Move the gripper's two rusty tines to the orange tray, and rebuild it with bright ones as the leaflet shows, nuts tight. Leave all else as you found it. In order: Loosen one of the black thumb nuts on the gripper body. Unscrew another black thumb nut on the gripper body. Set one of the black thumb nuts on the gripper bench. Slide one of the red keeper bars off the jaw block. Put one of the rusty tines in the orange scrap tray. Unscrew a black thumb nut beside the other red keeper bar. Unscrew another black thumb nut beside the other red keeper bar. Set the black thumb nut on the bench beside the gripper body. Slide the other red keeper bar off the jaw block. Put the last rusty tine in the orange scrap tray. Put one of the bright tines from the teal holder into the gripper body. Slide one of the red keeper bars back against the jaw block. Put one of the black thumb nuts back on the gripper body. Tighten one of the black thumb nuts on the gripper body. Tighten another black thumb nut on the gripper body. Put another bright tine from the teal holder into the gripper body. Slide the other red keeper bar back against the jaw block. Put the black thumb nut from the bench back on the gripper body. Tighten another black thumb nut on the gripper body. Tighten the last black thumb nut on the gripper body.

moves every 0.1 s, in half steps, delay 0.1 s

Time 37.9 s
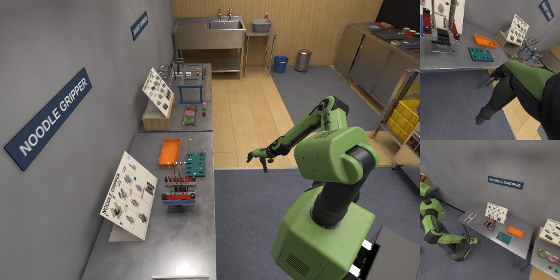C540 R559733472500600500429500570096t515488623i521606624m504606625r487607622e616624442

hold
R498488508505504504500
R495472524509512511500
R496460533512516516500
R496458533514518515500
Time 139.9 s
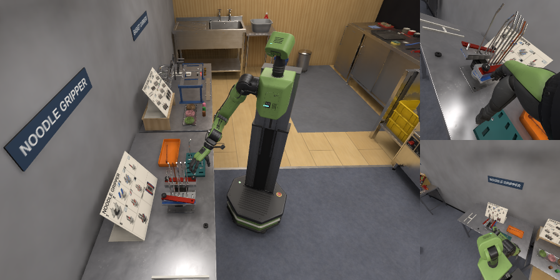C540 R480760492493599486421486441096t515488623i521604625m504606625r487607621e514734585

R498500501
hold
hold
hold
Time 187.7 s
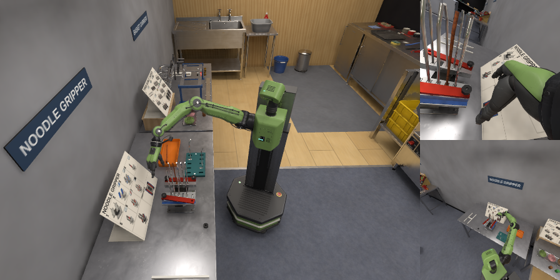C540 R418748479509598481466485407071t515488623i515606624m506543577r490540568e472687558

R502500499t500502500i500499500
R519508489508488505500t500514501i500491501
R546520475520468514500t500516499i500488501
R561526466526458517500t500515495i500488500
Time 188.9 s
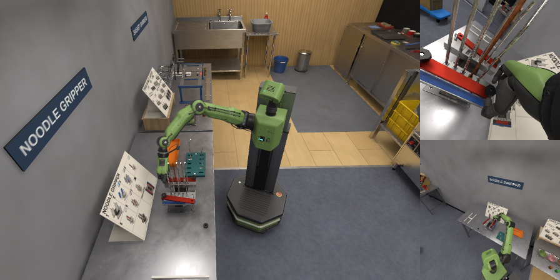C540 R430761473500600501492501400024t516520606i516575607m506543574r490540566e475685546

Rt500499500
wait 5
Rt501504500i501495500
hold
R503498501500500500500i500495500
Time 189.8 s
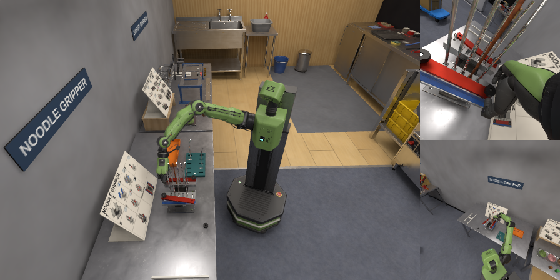C540 R430760473500600500491500400022t517521606i517572607m506543574r490540566e475685546

Rt500502500i500495500
R500500500i501495500
R500500500t500503500i501495500
Rt500504500i500495500
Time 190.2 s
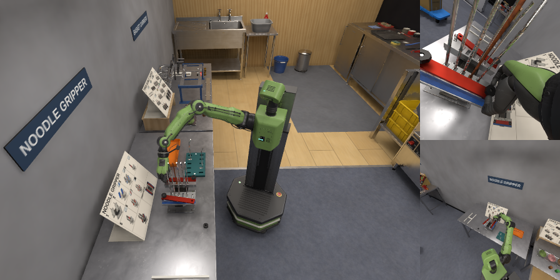C540 R430760473500600500491500400016t517524606i518566608m506543574r490540566e475685546

Rt501504500i500501500
Rt500500499i500499499
R500494500500498500500t500502499i501496498m500501498r500501498
R500486500500496500500m500500497r500500497
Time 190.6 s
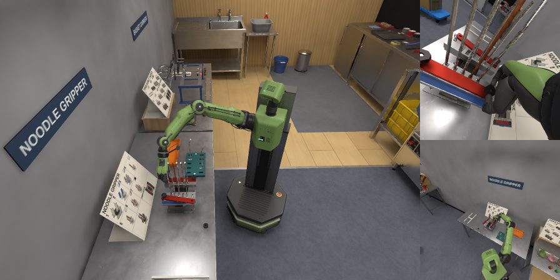C540 R430760473500600500492500400014t517526606i518566608m506543573r490540566e475685546

R500478500500496500500t500503499m500500497r500500497
R501476502500496500500t500503499i500495499m500500497r500500497
R503476501500496500500m500500497r500500497
R502478499500496500500m500500497r500500497
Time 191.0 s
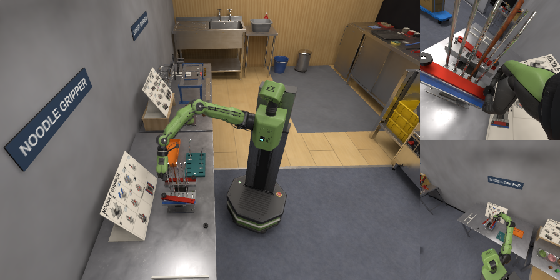C540 R430756473501600500495500400012t517527607i517565608m506543570r490540562e475684546

R500486500i501495498m500500497r500500497
Rm500500497
hold
Rm500501498r500501499
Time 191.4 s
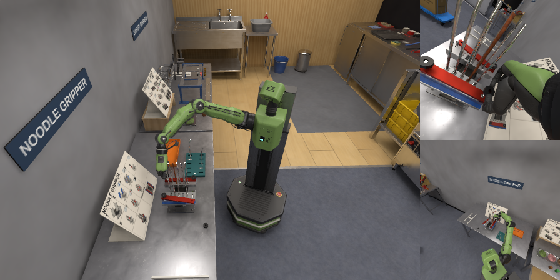C540 R430754473501600500496500400012t517527607i518565608m506543566r490540559e476683546

hold
hold
R485500514496500500500r500501499
R460502538488502503500
R448528561488502503500
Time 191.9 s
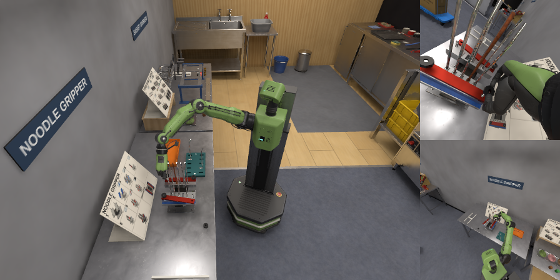C540 R428754474500600498496498400012t517527607i518565608m506544565r490542558e474685550

R457568572491500501500
R476600573498498497500
R495614566502498496500
R510612557506494499500
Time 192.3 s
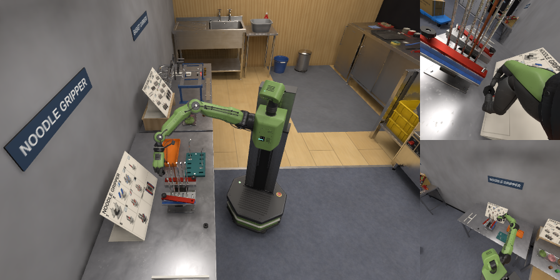C540 R421769489501600493496493400012t517527607i518565608m506544565r490542557e468696561

R524602544508488502500
R529578529508488502500
R525554515507492500500
R516534507505500501500
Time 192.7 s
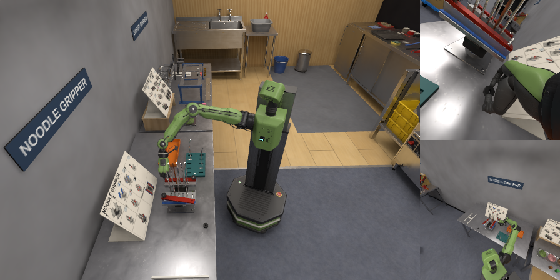C540 R426789497500600499503499400012t517527607i518565608m506544565r490542557e466702564

R507524500503506501500
R502518499500510500500
R500516500500512500500
R500514500500512500500
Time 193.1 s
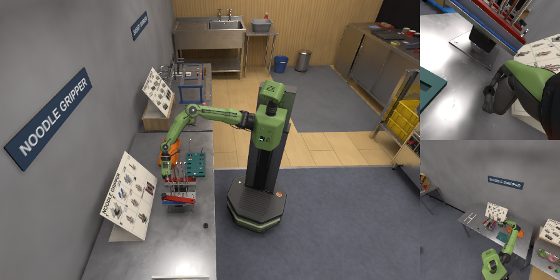C540 R427793498500600500497500400012t517527607i518565608m506544565r490542557e466703564

R500514500500512500500
R500510500500508500500
hold
hold
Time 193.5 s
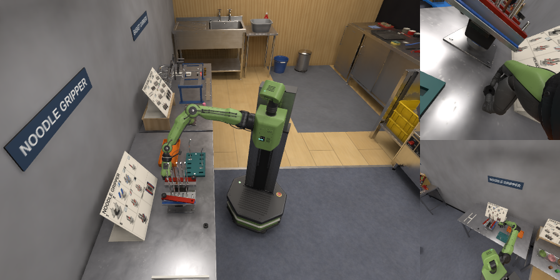C540 R427794498500600500491500400012t517528606i518565608m506544565r490542557e466703564

Rt500501500i501495498
Ri500499499
Rt500499500i500501500
Rt500497500i500502500
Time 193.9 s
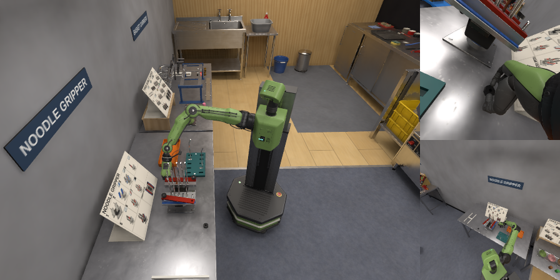C540 R427795498500600500491500400012t517528606i517566608m506544565r490542557e466703563

Rt500495501i500504500
Rt499495501i499505500m500500501
Rt499494500i499508499m500499505r500499504
Ri499505499m500499507r500499505
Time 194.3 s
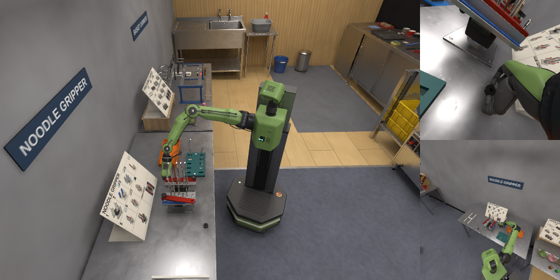C540 R427795498500600500491500400021t516522606i517572608m506544566r490542558e466703564

Rt500497500m500500506r500498506
Rm500500505r500499505
R500496500500498500500
R500484500500488500500
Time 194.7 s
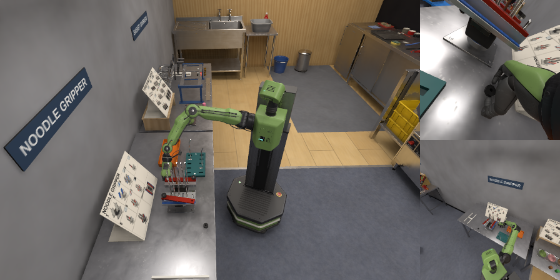C540 R427795498500600500491500400025t516519606i516575607m506544573r490540565e466703564

R502470499500480500500
R501466497500478500500
R502474499500482500500
R500484500500490500500
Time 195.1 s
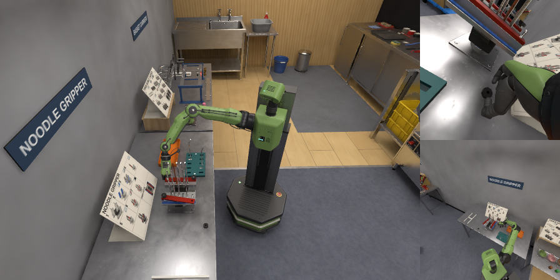C540 R427789497500600500505500400025t516519606i516575607m506543574r490540566e466702563

hold
hold
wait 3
R497496499i500499500
R480472493496508500500t500503500i500497500
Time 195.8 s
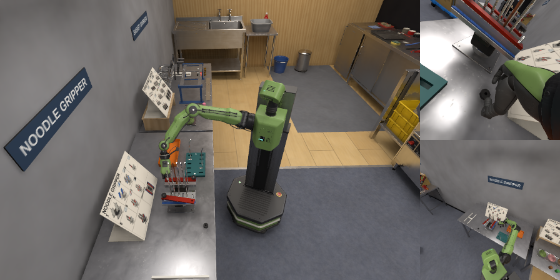C540 R426788497500600500506500400025t516519606i516574607m506543574r490540566e466701563

R462442483493516500500t501511498i502489497m500500498r500500498
R462414460492516502500t500504499i500496499m500501500r500500501
R477398437495510508500t501511497i502490496m500500498r500500498
R495392421497502511500t500496501i499505502m500500502r500500501
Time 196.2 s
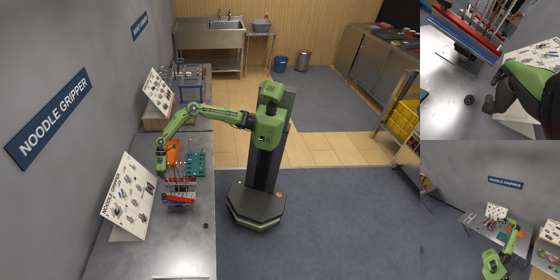C540 R420770488497600495497495400011t517529604i518565605m506544572r490540565e468696559

R512400418500498512500i499505502r500500501
R531426426504496507500
R544456441508494502500
R539492463
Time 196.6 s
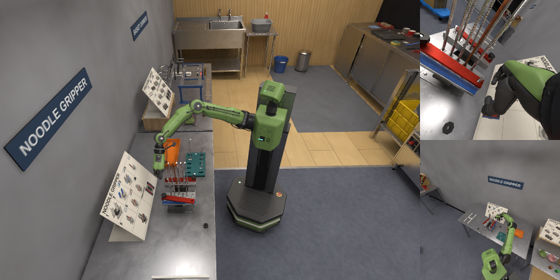C540 R425757475492600498500498400020t517522606i517572607m506544575r490540566e474686548

R524516486504498500500
R511532498501500502500
R503534501500500504500
R503532501500500507500
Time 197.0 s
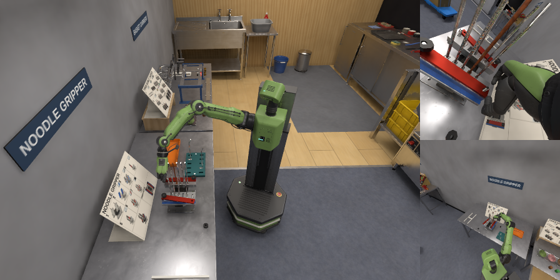C540 R428763473490600500501500400020t517522606i517572607m506544575r490540566e474686546

R502526499
R501516502500500504500
hold
hold
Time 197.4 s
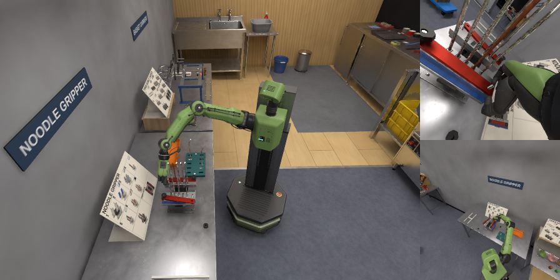C540 R428765473488599500501500400020t517522606i517572607m506544575r490540566e474687546

R500502500500500500500
Rt500504500i500496500
Rt500505500
Ri500496500
Ri500496501
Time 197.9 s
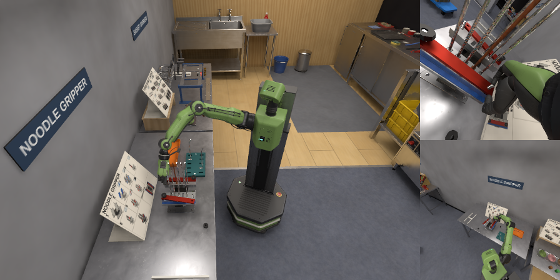C540 R428765473488599500501500400014t517526606i517568607m506544575r490540566e474687546

Ri500496501
Rt500499500i500499500
Rt501503498i501495498m500500497r500500498
Rt501508497i502491496r500500497
R500500500t501510497i502490496m500500497
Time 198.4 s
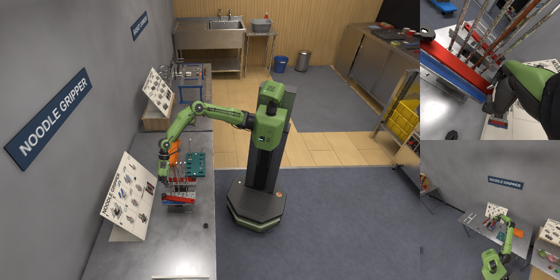C540 R428765473488599500501500400013t517527606i517566607m506544573r490540565e474687546

R500492500499500498500t501511497i502489496m500500497r500500497
R500484500500500496500t501511496m500500497r500500497
R500476500500500496500i502488495m500500497
R502476499500500496500m500500497r500500497
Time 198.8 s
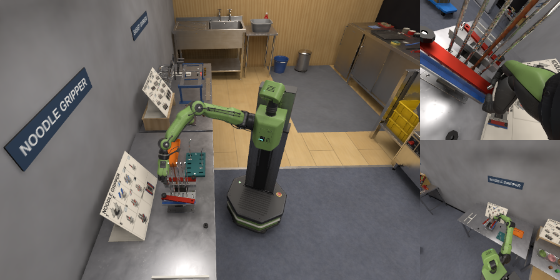C540 R428764473490599500501500400012t518528606i518566608m506544569r490540561e474686546

R503476501500500496500m500500497
R503476501500500496500m500500497r500501497
R503476501500500496500
R504480500m500500497r500501498
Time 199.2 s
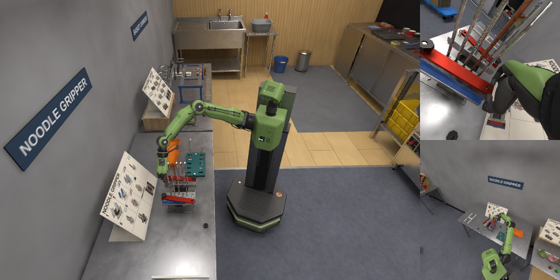C540 R428759473493600500501500400012t518528606i518566608m506544566r490541558e475685547

R503488501501500497500
hold
Rm500501499r500501499
hold
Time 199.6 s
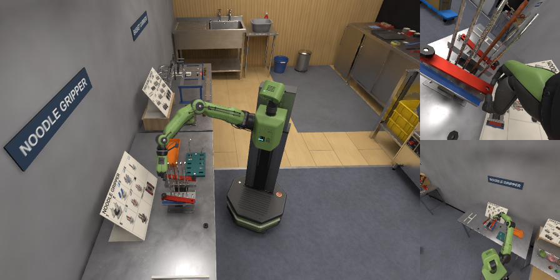C540 R428757473495600500501500400013t518527607i518566608m506545563r490542556e475684546

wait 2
R500500504500502496500
R501500509499506491500
R500500512500508488500
R501498513500508488500
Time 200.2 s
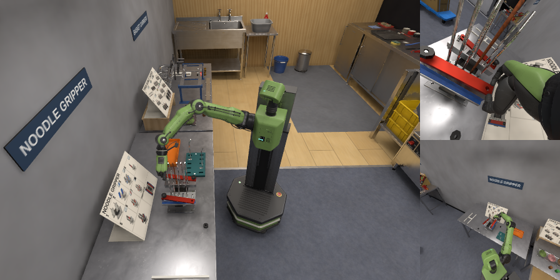C540 R429757475500600500497500400013t518527607i518566608m506545563r490542556e474685548

R503500512499508487500
R503500512499510487500
R503500512499510487500
R503498512499510487500
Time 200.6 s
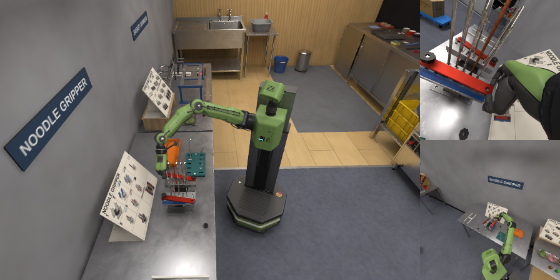C540 R429757477508600499490500400013t517527607i518566608m506545563r490542556e473686550

R503498512498508489500
R503500512498508489500
R501510509
R500520504
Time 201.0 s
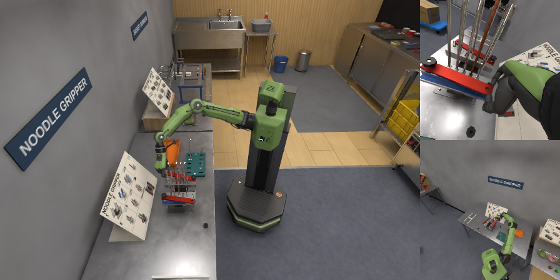C540 R429758480515599497485500401013t517527607i518566608m506545563r490542556e472687553

R500526500502500503500e497508499
R500528500501500506500
R502526499501500506500
R500526500500500504500
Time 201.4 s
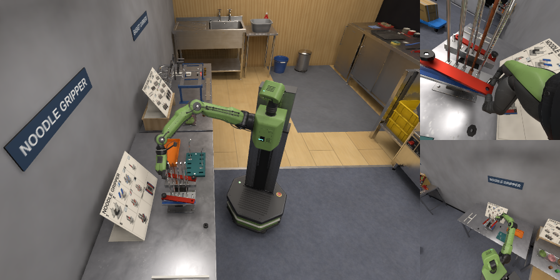C540 R429763480513599498485500401013t518527607i518566608m506545562r490542556e472689552

R499514498500500504500
hold
hold
R500502500t501509497i501491496r500501500
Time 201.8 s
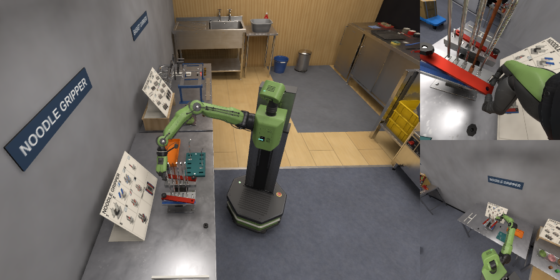C540 R429765480511599498485500401013t518527607i518566608m506545562r490542556e471689552

Rt500503499i500497499r500501500
Rt500499500i500501500r500499500
Rt500498500i500502500r500499500
Rt500496500i500504500
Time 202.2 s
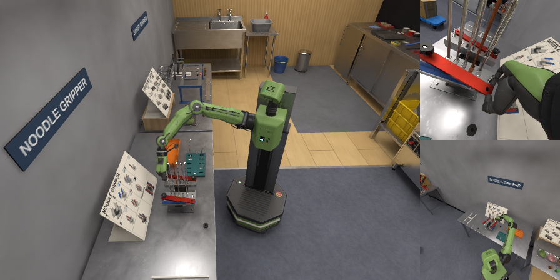C540 R429765480511599498485500401015t518526607i518567607m506545562r490542556e471690552

R502500499t500495500i500505500
hold
Ri500503500
R500496500
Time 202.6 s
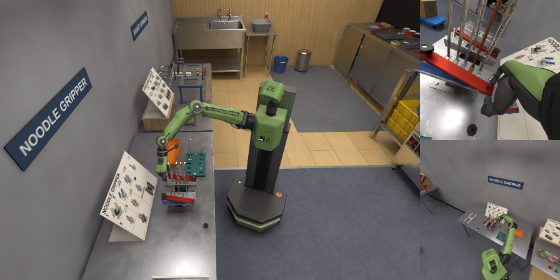C540 R429766480511599498485500401022t518521607i518571607m506545562r490542556e471690552

R500478500500500496500
R502460499499500494500
R502456499499500494500
R502466499500500496500
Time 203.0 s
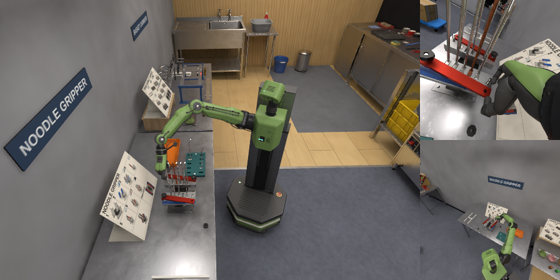C540 R429759480515599497485500401022t518521607i518572607m506545562r490542556e472688553

R500480500501500497500t499501500m500499503r500499502
Ri499500500m500499507r500499505
Rm500499508r500498506
Rm500500506r500499506
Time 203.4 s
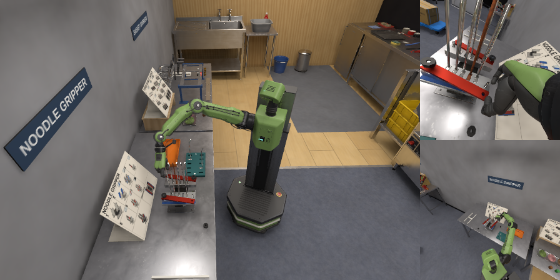C540 R429757480516599498485500401021t517522607i517572607m506543569r490541560e472687552

Rm500500505r500500505
hold
Rr500500502
Rm500500501
hold
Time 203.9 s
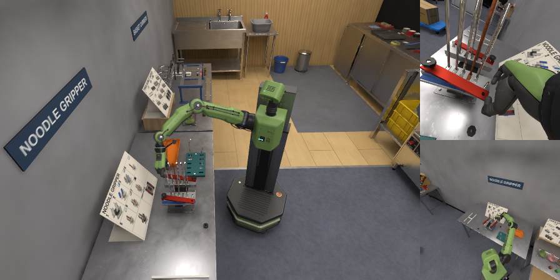C540 R429757480516599498485500401020t517522607i517572607m506543574r490540566e472687552

hold
R483496526484508496500
R463494552467516492500
R454496564458522488500
R459498557458522488500
